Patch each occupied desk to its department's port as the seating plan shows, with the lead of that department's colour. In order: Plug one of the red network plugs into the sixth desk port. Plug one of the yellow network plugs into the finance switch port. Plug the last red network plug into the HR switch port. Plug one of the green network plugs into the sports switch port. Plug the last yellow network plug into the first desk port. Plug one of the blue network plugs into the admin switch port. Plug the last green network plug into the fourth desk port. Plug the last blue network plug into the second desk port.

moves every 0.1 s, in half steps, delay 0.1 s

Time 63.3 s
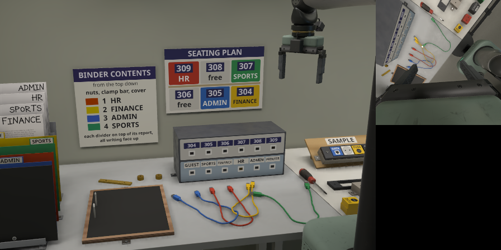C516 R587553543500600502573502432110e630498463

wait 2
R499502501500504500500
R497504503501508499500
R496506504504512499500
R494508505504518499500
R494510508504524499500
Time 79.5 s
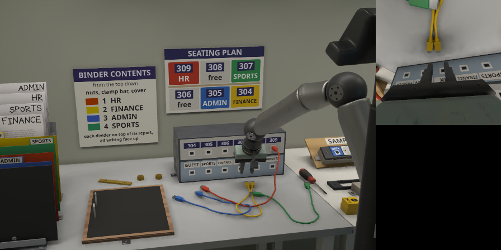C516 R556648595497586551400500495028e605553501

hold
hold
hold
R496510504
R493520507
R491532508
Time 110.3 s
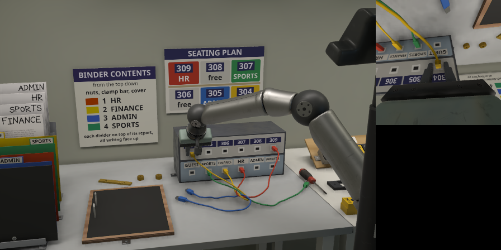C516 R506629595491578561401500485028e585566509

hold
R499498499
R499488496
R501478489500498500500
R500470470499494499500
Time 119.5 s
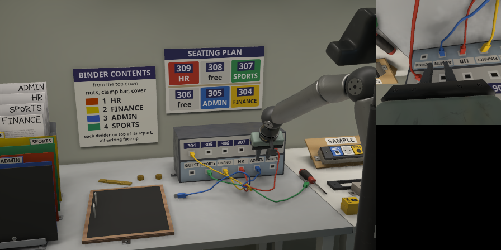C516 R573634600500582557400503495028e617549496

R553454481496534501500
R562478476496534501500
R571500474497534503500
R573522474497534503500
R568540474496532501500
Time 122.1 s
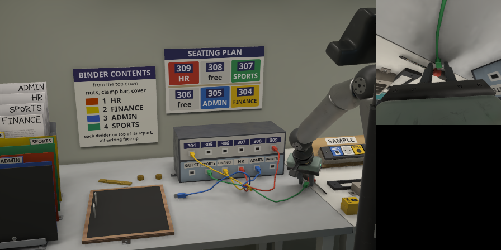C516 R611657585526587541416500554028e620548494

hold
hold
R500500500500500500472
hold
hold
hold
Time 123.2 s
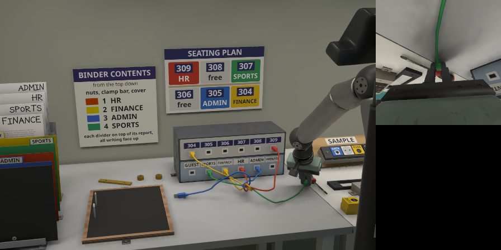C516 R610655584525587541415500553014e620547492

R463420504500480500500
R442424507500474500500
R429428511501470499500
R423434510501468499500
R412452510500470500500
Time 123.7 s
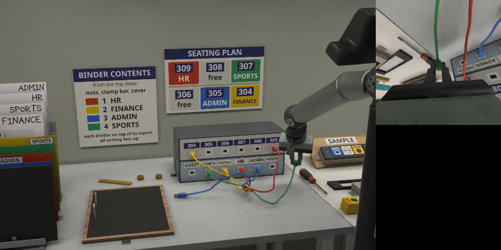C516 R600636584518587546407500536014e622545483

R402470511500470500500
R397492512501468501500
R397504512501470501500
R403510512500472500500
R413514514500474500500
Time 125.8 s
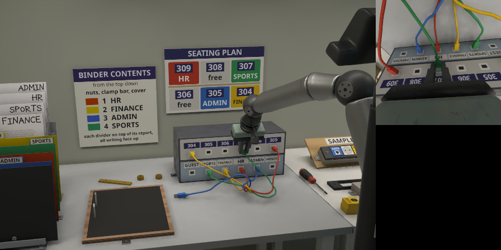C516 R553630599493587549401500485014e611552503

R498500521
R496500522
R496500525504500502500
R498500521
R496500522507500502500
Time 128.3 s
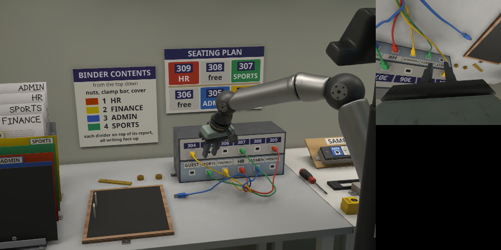C516 R520625579477590538415500447028e605554504

R424546455497470497500
R433560458494470497500
R444560465496472498500
R453556469499476499500
R463544474499482499500
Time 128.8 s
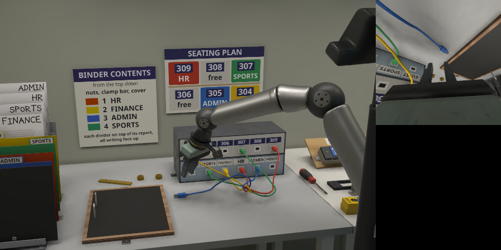C516 R499639566470592526435500424028e596561511

R473532482499486499500
R485518489499492499500
R493508495
hold
R499502501
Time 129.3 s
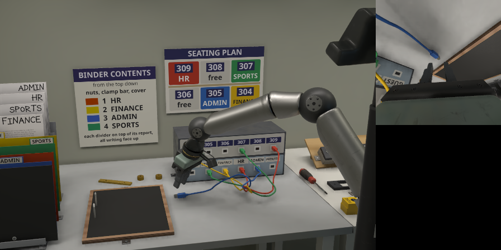C516 R494646562469592523442501419028e591565514

hold
R500500500499498501500
hold
R501500501500500500500
R500500500500500500504
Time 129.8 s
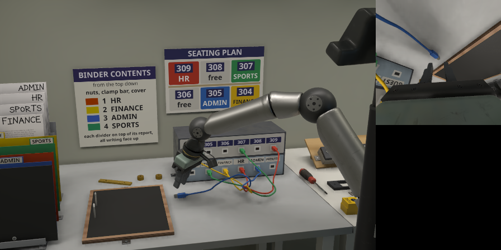C516 R493646562468592522443500418028e591566514

R501502501503496503500
R501506504507490507500
R503510506509484513500
R503512506510480518500
R504512507510478520500
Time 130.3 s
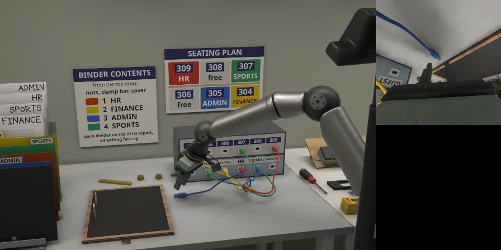C516 R494647563461589523449500414032e594564515

R503512506509478522500
R503514506508478520500
R503516503508480517500
R503524503504486513500
R501528501501494507500
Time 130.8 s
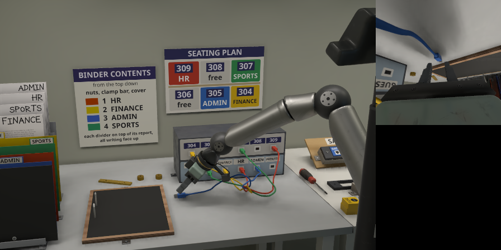C516 R495652565440577520468500405032e604565521

R500524500
R499514499
R501508501500500500500
hold
hold
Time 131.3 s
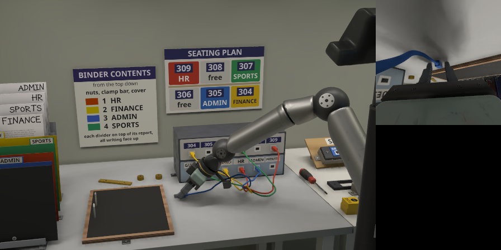C516 R495656565438576520470500405032e604567524

R500500500500500500468
hold
hold
hold
hold
hold
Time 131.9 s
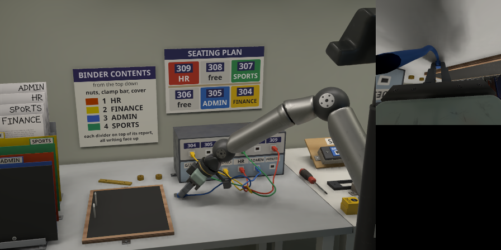C516 R495656565438576520470500405012e604567524

R500492500496500501500
R500480500490502504500
R501464501483506508500
R503450500477508513500e547514531
R506446500471508516500e553518535
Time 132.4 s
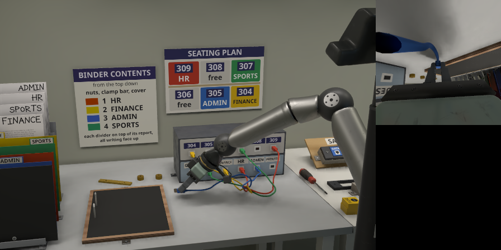C516 R495650565435575514467489406012e608568526

R508450503471510516500e548518529
R511458506470512514500e543516523
R514466509470514514500e539516522
R514470512472514514500
R515472513474514516500
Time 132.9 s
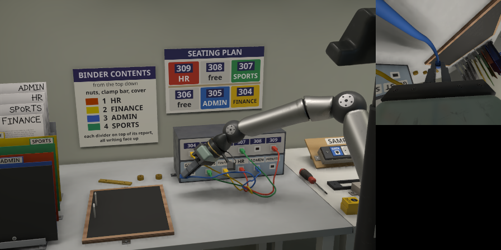C516 R498639566427568503461462416012e621572534

R516474512474516519500
R515472511475516520500
R512472511478516520500
R514476512479518522500
R516480512479518522500
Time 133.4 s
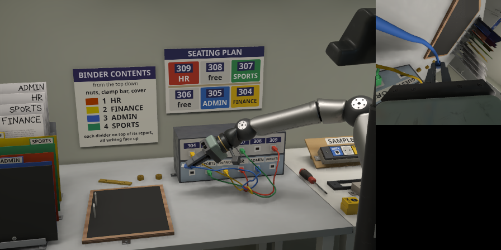C516 R502630570415553500459434437012e633577538

R519484515478520520500
R521490514478520517500
R521494514478520517500
R521496514479522519500
R521494514482524519500
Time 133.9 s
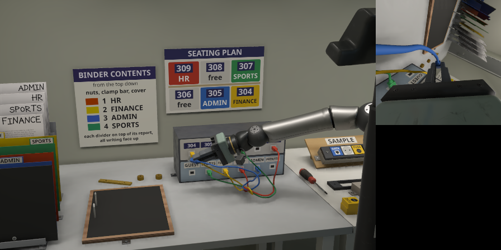C516 R507627574408537508463416461012e644583541

R521494514483524520500
R519494515483522520500
R519494515485522522500
R521496514488524522500
R522500518489526521500
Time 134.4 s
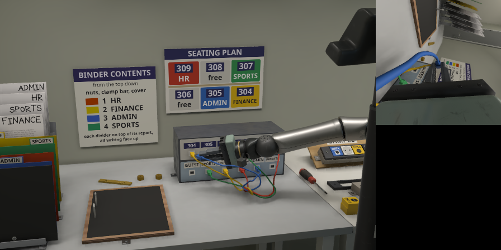C516 R512625577405523523473406481012e654592545

R523504522491528519500
R524508524492528518500
R524510524492530518500
R524510527492530518500
R523510528495530518500
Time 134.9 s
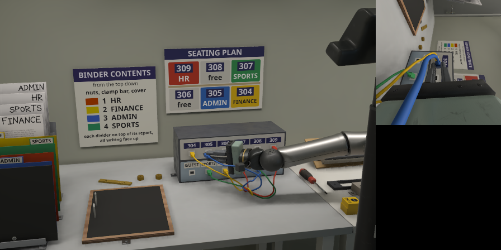C516 R520627584413507549489401497012e660605549

R517510533498526515500
R510510534498520510500
R504506526498512507500
R499504511500506503500
R498502504
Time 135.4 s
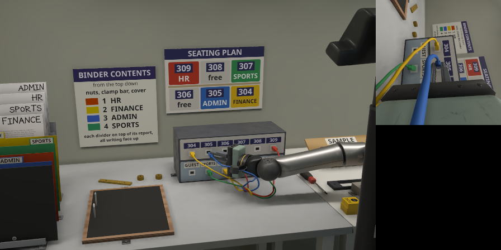C516 R523629592423500564500400500012e658616553

hold
hold
hold
R498500504500504500500
R495500507500508500500
R497500508
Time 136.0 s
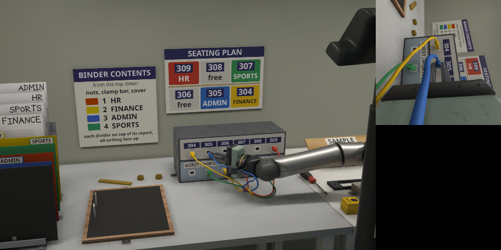C516 R523629593425500566500400500012e657615554

R499500511
R499500514
R498502518
R496502522
R496502525
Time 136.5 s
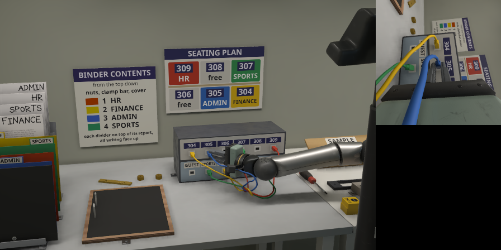C516 R522629595425500566500400500012e655615554

R497502527
R497502530
hold
R496502528
hold
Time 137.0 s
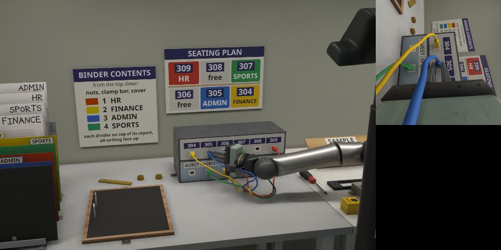C516 R522629597425500566500400500012e656616554

hold
R499500511
R501500504499506501516
R500500503
hold
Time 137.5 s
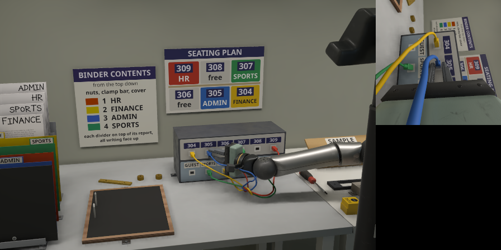C516 R522629597426500567500400500028e655616554

hold
R503500497
R509500492
R519496485
R525482480
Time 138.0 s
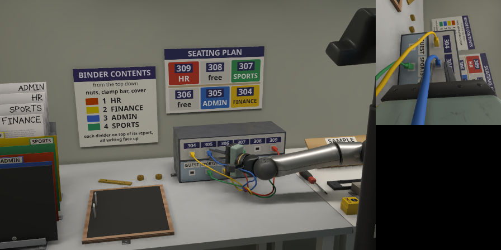C516 R523629596426500567500400500028e656615554

R528464477
R521440476
R513424475e517438471
R507424472e511440471
R506432473
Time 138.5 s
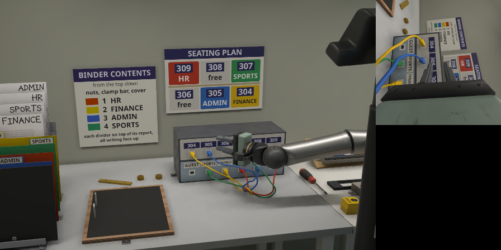C516 R529615589426500567500400500028e662604548

R504446478
R504462483
R502478490
R502490496
R501496499
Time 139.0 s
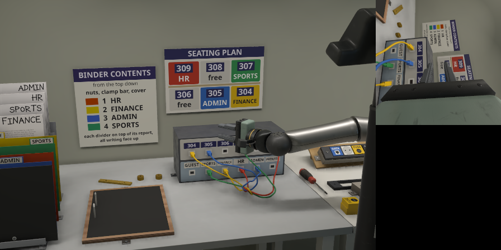C516 R530604584426500567500400500028e663593542

hold
hold
hold
hold
hold
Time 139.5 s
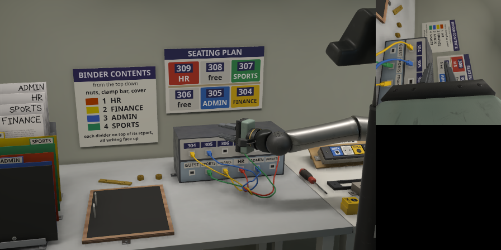C516 R530603584426500567500400500028e663592541

hold
hold
hold
hold
hold
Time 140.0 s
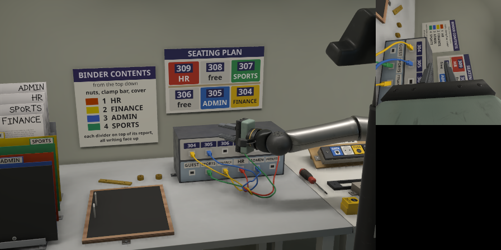C516 R530603584426500567500400500028e663592542

done
